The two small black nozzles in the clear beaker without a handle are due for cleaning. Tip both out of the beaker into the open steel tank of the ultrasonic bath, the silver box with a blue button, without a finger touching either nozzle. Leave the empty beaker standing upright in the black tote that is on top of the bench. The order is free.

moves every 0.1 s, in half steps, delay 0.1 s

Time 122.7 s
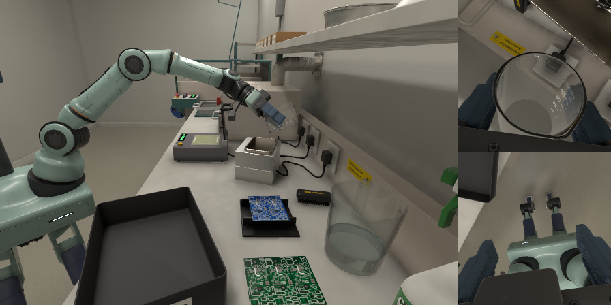C522 R404509331500600500430500429094e339486341 L544549426573550453523548585074e429505437

hold
L498496499
L495478494496498502500
L486458482491496506500
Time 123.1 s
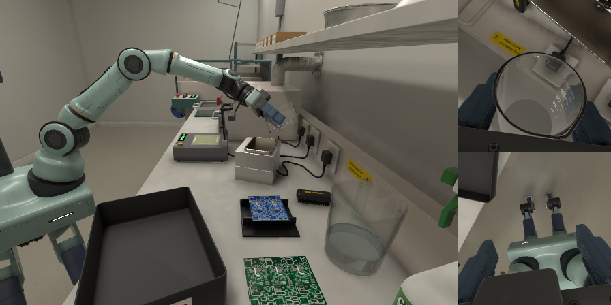C522 R404509331500600500430500429094e339486341 L543549426573550453522547585074e429505437

L467444454477490515500
L445442423461484526500
L427456397447480538500
L416470384442480545500
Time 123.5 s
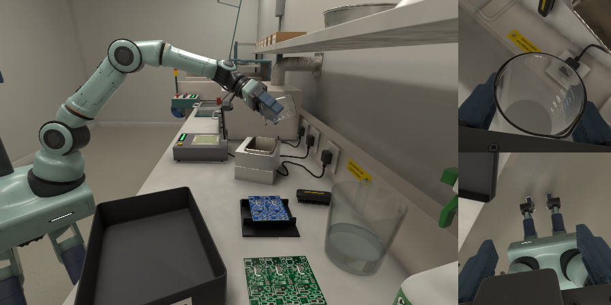C522 R404509331500600500430500429094e339486341 L538540417571550450511562578074e424500435

L411488378440482548500
L411498375440484551500
L411506375443484555500
L411510375444484556500
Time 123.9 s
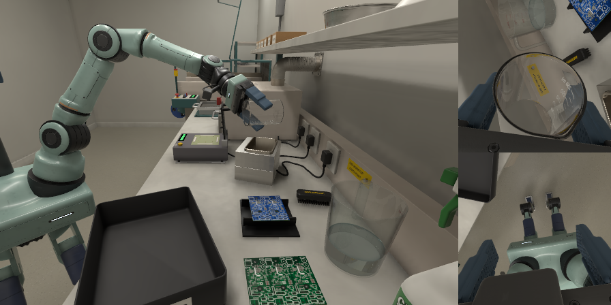C522 R404509331500600500430500429094e339486341 L523538397563549440483584551074e414491433

L410514376447482558500
L410520376451482560500
L411522378454482563500
L411526378455482564500
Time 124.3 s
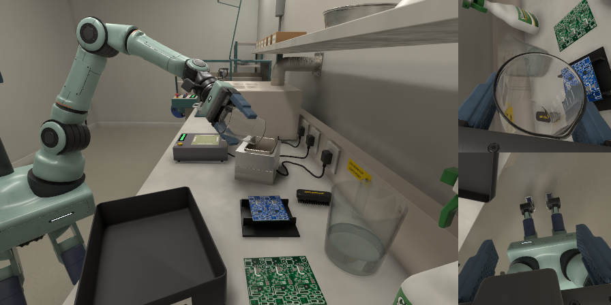C522 R404509331500600500430500429094e339486341 L508540375553549431449584521074e408488432

L412528380457482565500
L412532380459482566500
L410536382462484569500
L412542383465484571500
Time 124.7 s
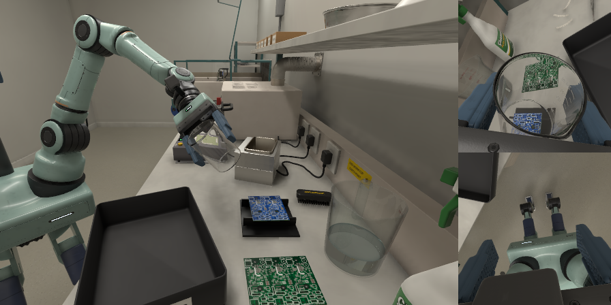C522 R404509331500600500430500429094e339486341 L493545355541549423420560495074e406487431

L414546384470482572500
L416552388472482571500
L419566394477482562500
L426580401482482551500
